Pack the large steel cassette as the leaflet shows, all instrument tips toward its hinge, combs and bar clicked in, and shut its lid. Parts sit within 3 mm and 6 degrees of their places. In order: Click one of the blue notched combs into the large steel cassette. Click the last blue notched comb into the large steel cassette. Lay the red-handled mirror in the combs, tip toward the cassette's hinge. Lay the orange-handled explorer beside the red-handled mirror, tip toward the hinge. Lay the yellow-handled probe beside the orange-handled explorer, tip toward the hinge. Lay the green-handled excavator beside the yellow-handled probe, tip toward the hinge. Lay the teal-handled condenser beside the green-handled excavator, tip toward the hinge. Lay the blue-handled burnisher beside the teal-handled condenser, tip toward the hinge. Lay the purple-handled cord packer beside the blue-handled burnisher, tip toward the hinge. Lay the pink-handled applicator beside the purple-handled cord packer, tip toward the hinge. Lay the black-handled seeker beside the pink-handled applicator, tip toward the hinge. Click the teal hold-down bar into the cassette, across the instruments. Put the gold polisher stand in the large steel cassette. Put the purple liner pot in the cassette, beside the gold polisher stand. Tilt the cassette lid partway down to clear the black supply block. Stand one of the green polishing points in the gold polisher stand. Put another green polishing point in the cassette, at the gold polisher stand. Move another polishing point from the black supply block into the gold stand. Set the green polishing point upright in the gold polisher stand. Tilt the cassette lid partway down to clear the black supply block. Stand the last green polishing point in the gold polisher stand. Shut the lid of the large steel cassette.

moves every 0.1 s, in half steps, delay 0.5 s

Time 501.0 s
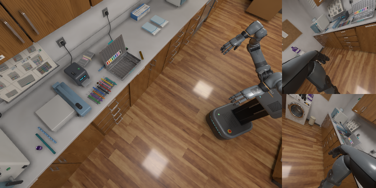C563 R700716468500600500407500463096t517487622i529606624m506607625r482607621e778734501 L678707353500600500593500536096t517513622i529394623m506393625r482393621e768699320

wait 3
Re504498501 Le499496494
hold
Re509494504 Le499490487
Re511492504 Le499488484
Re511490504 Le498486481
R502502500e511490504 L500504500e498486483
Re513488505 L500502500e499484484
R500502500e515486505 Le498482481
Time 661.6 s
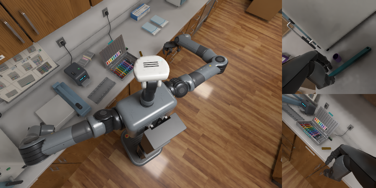C563 R567734472500600499412500547005t517531624i525561625m506544575r487541566e625662385 L347772275498600497560504580022t517472624i525434625m506434625r487460566e404654262

hold
Li500505500m500506500
Lt500495500i499505500m500506500
Li500505500m500506500
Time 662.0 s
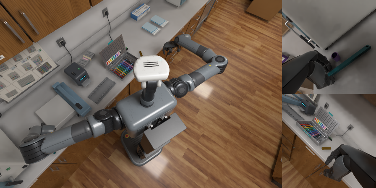C563 R567734472500600499412500547005t517531624i525561625m506544575r487541566e625662385 L347774275498600497560504580022t517472624i525434625m506434625r487460566e403655264

Lt500495500i499506500m500503500
Lt500500499m500500499
Lt501487496i500506498m500507497r500500499
Lt503476491i499510495m500512494r500500497
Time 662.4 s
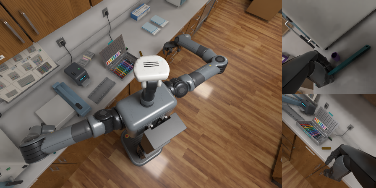C563 R567734472500600499412500547005t517531624i525561625m506544575r487541566e625662385 L347774275498600497560504580013t517468624i525439625m506439625r487460566e402655264

Lt504468486i499514493m500516492
Lr500500497
L500500498i499515493r500500497
hold
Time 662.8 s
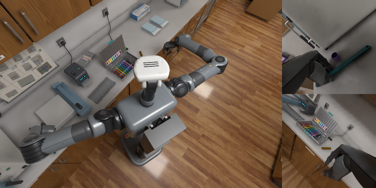C563 R567734472500600499412500547005t517531624i525561625m506544575r487541566e625662385 L347774275498600497560504580010t517468624i524443626m506442625r487460566e403655264

Lr500500497
hold
L500490500i499516494r500499497
L498474500500502500500
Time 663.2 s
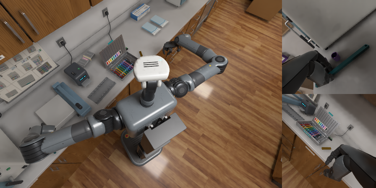C563 R567734472500600499412500547005t517531624i525561625m506544575r487541566e625663385 L347774275498600497560504580006t516465623i524443624m506443625r487460563e402655264

L494446501500504502500
L487416503502506502500r500499498
L487396514502510502500e553470444
L492390529503518503500
L502392547505526505500
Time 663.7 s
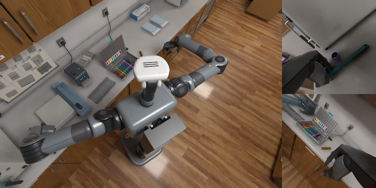C563 R567734472500600499412500547005t517531624i525561625m506544575r487541566e625663385 L347774275498600497560504580006t516465623i524442624m506443625r487460559e403655263

L510402559505530507500
L516414575505534507500
L524424587505538505500
L531436593505538505500e522504482
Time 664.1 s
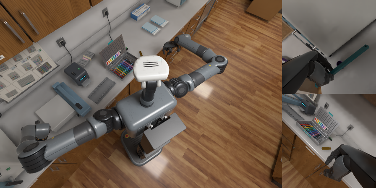C563 R567734472500600499412500547005t517531624i525561625m506544575r487541566e625662385 L345757276496600497564505577006t516465623i524442625m506443625r487458557e411649254

L535446595507538504500
L538454598507536504500
L544462601505536503500
L549470607505536503500
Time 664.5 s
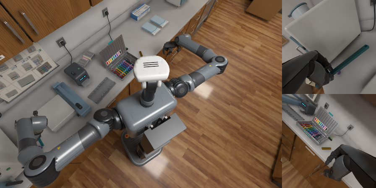C563 R567734472500600499412500547005t517531624i525561625m506544575r487541566e625663385 L346735289491600502579506561006t516465623i524442625m506443625r487458556e422645245

L549478607506534501500
L551482605506532501500e466510523
L553486606506532501500
L555492606504530501500
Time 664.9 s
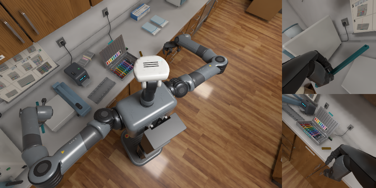C563 R567734472500600499412500547005t517531624i525561625m506544575r487541566e625663385 L354723310489599509593507537006t516465623i524442625m506443625r487458556e425645243

L557498606502528498500
L559500605502528498500
L561504605502526500500
L562506603502526500500
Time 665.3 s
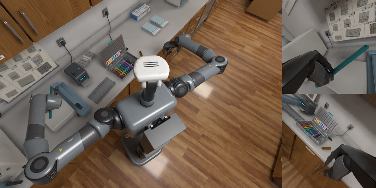C563 R567734472500600499412500547005t517531624i525561625m506544575r487541566e625663385 L365717333490598515599508512006t516465623i524442625m506443625r487458556e420646247

L564510604502524500500
L562514601500522500500e458508597
L566516602500522500500
L566518600500520500500
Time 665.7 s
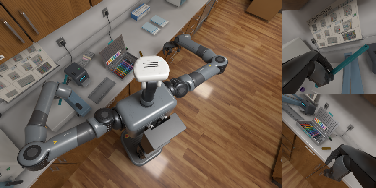C563 R567734472500600499412500547005t517531624i525561625m506544575r487541566e625663385 L377717356494598518599507490006t517465623i524442625m506443625r487458556e409647258

L569522599498518500500
L569524599498518502500
L569528597498518502500
L571530595498516502500
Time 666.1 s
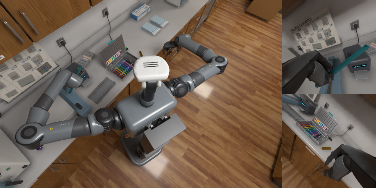C563 R567734472500600499412500547005t517531624i525561625m506544575r487541566e625663385 L391719379498598519596508473006t517465623i524442625m506443625r487458556e398649278

L572532591498514502500e523520609
L574534592498512502500
L573538589498512502500
L575542588495512503500
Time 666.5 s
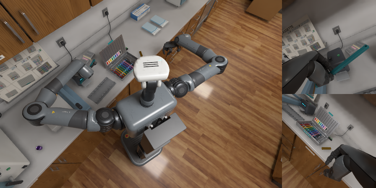C563 R567734472500600499412500547005t517531624i525561625m506544575r487541566e625663385 L406724401500598517591507459006t517465623i524442625m506443625r487458556e394653303

L574546584495510503500
L577550580495508503500
L578556576495506503500
L579562568495506503500
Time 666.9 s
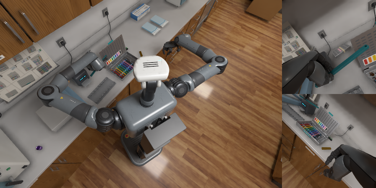C563 R567734472500600499412500547005t517531624i525561625m506544575r487541566e625663385 L422731421501599514586506449006t517465623i524442625m506443625r487458556e399658328

L582568557495504503500
L574570536495502503500
L559568511497500503500t504471487i499517492r500499500
L539556492497500503500
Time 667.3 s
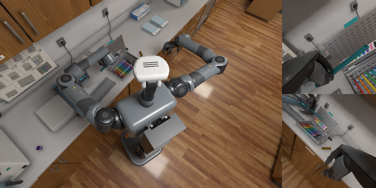C563 R567734472500600499412500547005t517531624i525561625m506544575r487541566e625663385 L439741439500600509582505442006t517465623i524442625m506443625r487458556e412667349

L520538484
L507518487
L502508492
hold
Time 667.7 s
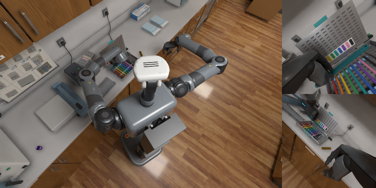C563 R567734473500600499412500547005t517531624i525561625m506544575r487541566e625663385 L457756451498600504580504440006t517465623i524442625m506443625r487458556e432677363

hold
hold
hold
L500504500498502498500
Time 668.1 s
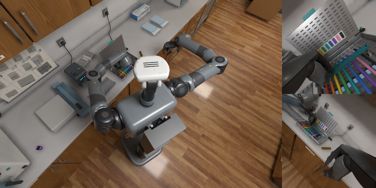C563 R567734472500600499412500547005t517531624i525561625m506544575r487541566e625663385 L463764449497600503580504440006t516465623i524443624m506443625r486457556e437682365

L500510502497504497500
L500516502498504498500
L500518500
L500518498
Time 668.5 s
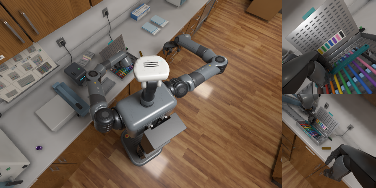C563 R567734472500600499412500547005t517531624i525561625m506544575r487541566e625663385 L463765449497600503580504440006t516465623i524443624m506443625r486457556e437682365

L500518500
L500516500
L498520500
hold
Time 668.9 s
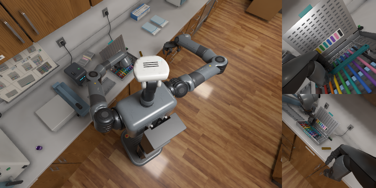C563 R567734472500600499412500547005t517531624i525561625m506544575r487541566e625663385 L463767449498600501578502438006t516465623i524443624m506443625r486457556e437683365

hold
L500510500
L500502500
L500498500
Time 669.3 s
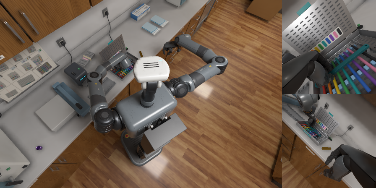C563 R567734472500600500412500547005t517531624i525561625m506544575r487541566e625663385 L463769449498600502578503438006t516465623i524443624m506443624r486457556e438684365

L500496500
hold
L500496500
hold
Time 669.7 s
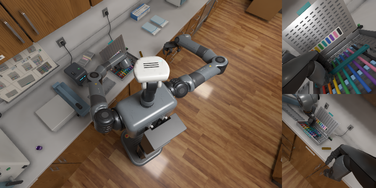C563 R567734472500600499412500547005t517531624i525561625m506544575r487541566e625663385 L463769449498600502578503438006t516465623i524443624m506443624r486457556e438684365

hold
Lt502484495i499508497m500507497
Lt500499500i500500501m500501500
Lt500501500i500499500m500499500
Lt500501500i500499500m500498500
Lt500501499i500498499m500498499
Lt500502499i500497499m500498499
Lt501504500i500495500m500495500r500501504
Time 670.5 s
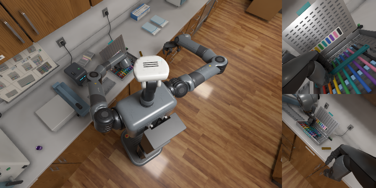C563 R567734472500600499412500547005t517531624i525561625m506544575r487541566e625663385 L463769449498600502578502438007t516466623i524443624m506443625r486457556e438684365

Lt501502500i500496500r500501505
Lr500501505
Li500499500r500501505
L500492498r500501505
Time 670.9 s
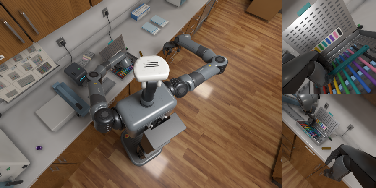C563 R567734472500600499412500547005t517531624i525561625m506544575r487541566e625663385 L463769449498600502578502438012t516468623i525440624m506441625r486457556e438684365

L500478498r500501504
L500462492498504500500t500506501i501494501m500494500
L500448480498512500500t500507501i501493501m500493500
L502436464497520497500t500506500r500500501
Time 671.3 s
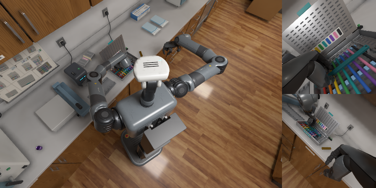C563 R567734472500600499412500547005t517531624i525561625m506544575r487541566e625663385 L463769449498600502578502438018t517471623i525436624m506436625r487458562e438684365

L506426446497528497500e426452462
Re500498500 L507430438498532498500e430454456
L506442442498530498500
L503460456498522500500
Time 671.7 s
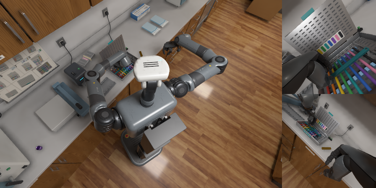C563 R567734472500600499412500547005t517531624i525561625m506544575r487541566e625663385 L463763448498600501577502436024t517473624i525433625m506433625r487460566e436681364

L498480473498514500500
L495494487
L497500495
L498500498500500500500
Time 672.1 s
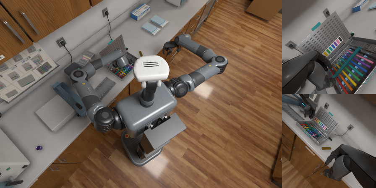C563 R567734472500600499412500547005t517531624i525561625m506544575r487541566e625663385 L464748437500600501562501421032t517477623i526429625m506429625r487460567e422671357

hold
hold
B500500498
B500500493
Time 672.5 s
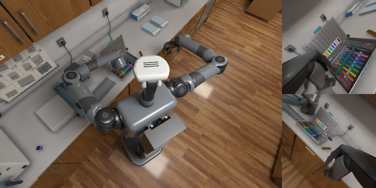C563 R567734472500600499412500547005t517531624i525561625m506544575r487541566e625663385 L464744432500600500555500416032t517477623i526429625m506429625r487460567e415666352

B500500484
B500500474
R504500499 L504500501 B500500466
B500500459
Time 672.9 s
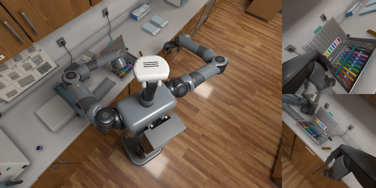C563 R567734472500600499412500547005t517531624i525561625m506544575r487541566e625663385 L463744431500600500555500416032t517477623i526429625m506429625r487460567e415666352

L504500499500502500500 B500500452
R502500498 B500500445
L500498500 B500500439
B500500434
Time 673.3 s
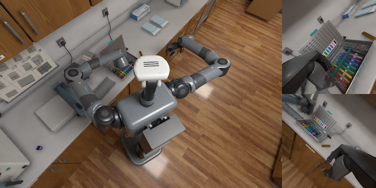C563 R576734470500600499414500552005t517531624i525561625m506544575r487541566e628663381 L470744435500600500550500414032t517477623i526429625m506429625r487460567e417666356

B500500429
L502500498 B500500425
B500500421
B500500419
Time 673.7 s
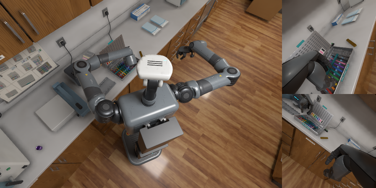C563 R600734460500600499423500564005t517531624i525561625m506544575r487541566e637663365 L490744441500600500536500407032t517477623i526429625m506429625r487460567e425666371

R500498498500502500500 B500500417
B500500416
B500500417
B500500417
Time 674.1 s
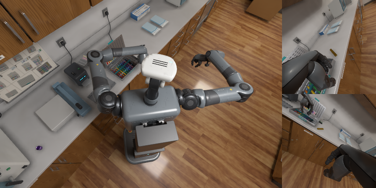C563 R631734440500600499439500579005t517531624i525561625m506544575r487541566e647663340 L520744445500600500515500401032t517477623i526429625m506429625r487460567e440666390

B500500419
B500500423
B500500426
B500500430
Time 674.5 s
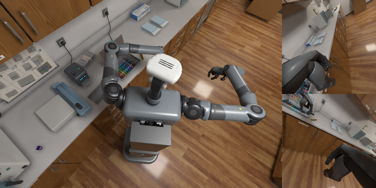C563 R660734409499600500461500592005t517531624i525561625m506544575r487541566e651663309 L553744442500600500490500400032t517477623i526429625m506429625r487460567e463666408

B500500435
B500500441
R498500502 B500500447
L498500502 B500500455
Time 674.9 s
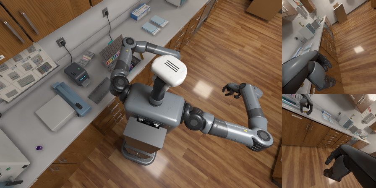C563 R680734373499600500484500599005t517531624i525561625m506544575r487541566e647663278 L584744431500600500467500406032t517477623i526429625m506429625r487460567e488666419

B500500462
R500498502 B500500470
R499498504500498500500 B500500477
B500500485
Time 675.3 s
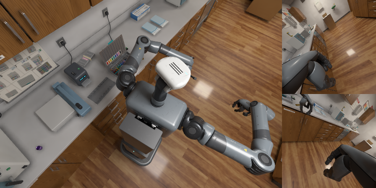C563 R689734342499600500503500600005t517531624i525561625m506544575r487541566e638663254 L606744417500600500449500414032t517477623i526429625m506429625r487460567e511666424

R499500504 L497500503
B507500501
L498500502 B521500506
B536500509
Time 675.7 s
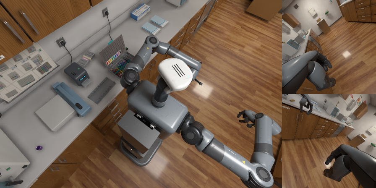C563 R692734324499600500514500599005t517531624i525561625m506544575r487541566e631663240 L617744407500600500440500420032t517477623i526429625m506429625r487460567e525666425

B547500512
B552500513
B553501514
B547500513
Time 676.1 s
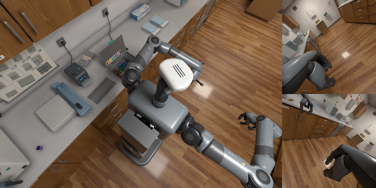C563 R693733322499600501515500599005t517531624i525561625m506544575r487541566e630663239 L620743406501600500439501421032t517477623i526429625m506429625r487460567e528666426

B537500508
B523500504
B508500504
B500500507
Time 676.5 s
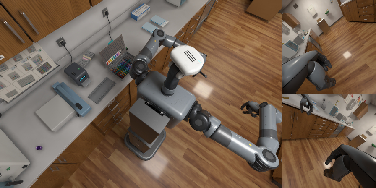C563 R706734346499600500512500599005t517531624i525561625m506544575r487541566e643663257 L630744427500600500441500419032t517477623i526429625m506429625r487460567e536666440

B499500514
B500500526
R500500508 L501502506500498500500 B500500537
L500504510 B500500546
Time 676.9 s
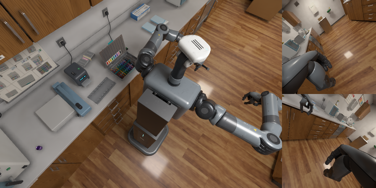C563 R713734362499600499509501600005t517531624i525561625m506544575r487541566e655663273 L635744441500600499444499417032t517477623i526429625m506429625r487460567e543666454

B500500554
R496498499 B500500561
B500500566
B499500572
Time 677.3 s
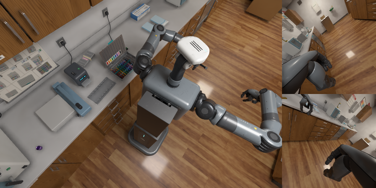C563 R711734369499600500504500600005t517531624i525561625m506544575r487541566e658663278 L629743444500600500448500414032t517477623i526429625m506429625r487460567e538666453

R500500502 B500500577
R499500504 L498500502 B500500581
B500500582
B500500582
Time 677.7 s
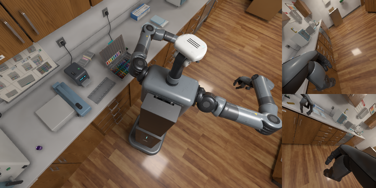C563 R703734397499600500487500599005t517531624i525561625m506544575r487541566e666663297 L610744458500600500464500407032t517477623i526429625m506429625r487460567e520666451

B500500581
B500500580
B500500577
B500500571
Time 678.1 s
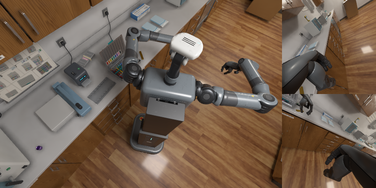C563 R685734433499600500465500594005t517531624i525561625m506544575r487541566e672662325 L580744469500600500486500401032t517477623i526429625m506429625r487460567e495666442

R500500498 L500500500 B500500565
B500500559
L502500498 B500500552
B500500542
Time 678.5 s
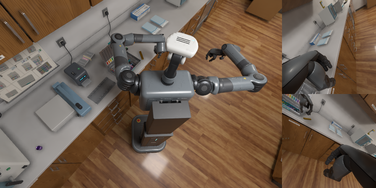C563 R658734463499600499443500582005t517531624i525561625m506544575r487541566e671662356 L547744474500600500511500401032t517477623i526429625m506429625r487460567e471666427

R502500498 B500500534
B500500525
R504500499 B500500515
L504498499
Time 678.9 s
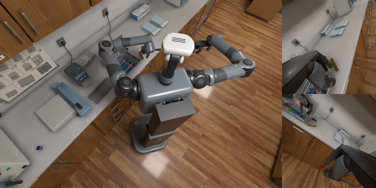C563 R632734483500600499428500570005t517531624i525561625m506544575r487541566e665662381 L521744472500600500529500404032t517477623i526429625m506429625r487460567e454666410

hold
R502500498
hold
hold
